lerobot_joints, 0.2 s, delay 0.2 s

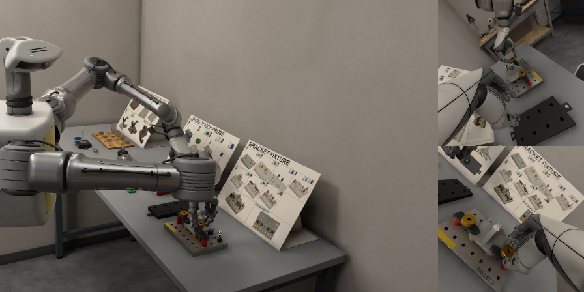R joints 86 30 -86 94 -125 57 -114, 590 91 92, 0 -1 -100, 87 49 0, 23, tips 15 31 134, 26 70 135, 7 69 135, -11 47 60. L joints 85 90 -98 114 127 -40 -50, 549 366 153, 0 0 -100, -36 93 0, 36, tips 14 -25 134, 26 -76 135, 7 -77 135, -11 -43 71. Torso joints 770. Base. Camera 275 -1263 815, 24 92 -31, 97 -23 7
{"right_j1.pos": 86.2, "right_j2.pos": 29.5, "right_j3.pos": -85.8, "right_j4.pos": 93.9, "right_j5.pos": -125.3, "right_j6.pos": 57.2, "right_j7.pos": -114.4, "right_grip.pos": 22, "right_thumb_x.pos": 15.3, "right_thumb_y.pos": 30.7, "right_thumb_z.pos": 133.8, "right_index_x.pos": 25.6, "right_index_y.pos": 70.3, "right_index_z.pos": 135.5, "right_middle_x.pos": 7.0, "right_middle_y.pos": 68.9, "right_middle_z.pos": 134.7, "right_ring_x.pos": -10.6, "right_ring_y.pos": 46.6, "right_ring_z.pos": 60.4, "left_j1.pos": 85.3, "left_j2.pos": 90.4, "left_j3.pos": -97.8, "left_j4.pos": 113.7, "left_j5.pos": 127.1, "left_j6.pos": -39.6, "left_j7.pos": -49.9, "left_grip.pos": 34, "left_thumb_x.pos": 14.3, "left_thumb_y.pos": -24.7, "left_thumb_z.pos": 133.9, "left_index_x.pos": 25.7, "left_index_y.pos": -76.2, "left_index_z.pos": 135.4, "left_middle_x.pos": 6.5, "left_middle_y.pos": -76.7, "left_middle_z.pos": 135.4, "left_ring_x.pos": -10.9, "left_ring_y.pos": -43.3, "left_ring_z.pos": 71.1, "t1.pos": 770.3, "forward.pos": 0.0, "left.pos": 0.0, "turn_left.pos": 0.0}

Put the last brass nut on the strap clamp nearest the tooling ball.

{"right_j1.pos": 85.8, "right_j2.pos": 29.8, "right_j3.pos": -85.8, "right_j4.pos": 94.2, "right_j5.pos": -125.6, "right_j6.pos": 56.7, "right_j7.pos": -114.2, "right_grip.pos": 8, "right_thumb_x.pos": 16.3, "right_thumb_y.pos": 40.8, "right_thumb_z.pos": 131.7, "right_index_x.pos": 24.7, "right_index_y.pos": 64.8, "right_index_z.pos": 134.1, "right_middle_x.pos": 6.9, "right_middle_y.pos": 64.9, "right_middle_z.pos": 133.2, "right_ring_x.pos": -10.6, "right_ring_y.pos": 46.7, "right_ring_z.pos": 60.4, "left_j1.pos": 85.3, "left_j2.pos": 90.4, "left_j3.pos": -97.8, "left_j4.pos": 113.6, "left_j5.pos": 127.1, "left_j6.pos": -39.7, "left_j7.pos": -49.9, "left_grip.pos": 34, "left_thumb_x.pos": 14.1, "left_thumb_y.pos": -24.2, "left_thumb_z.pos": 133.1, "left_index_x.pos": 25.4, "left_index_y.pos": -76.1, "left_index_z.pos": 135.9, "left_middle_x.pos": 6.5, "left_middle_y.pos": -76.6, "left_middle_z.pos": 135.4, "left_ring_x.pos": -10.9, "left_ring_y.pos": -43.3, "left_ring_z.pos": 71.2, "t1.pos": 770.3, "forward.pos": 0.1, "left.pos": -0.1, "turn_left.pos": 0.0}
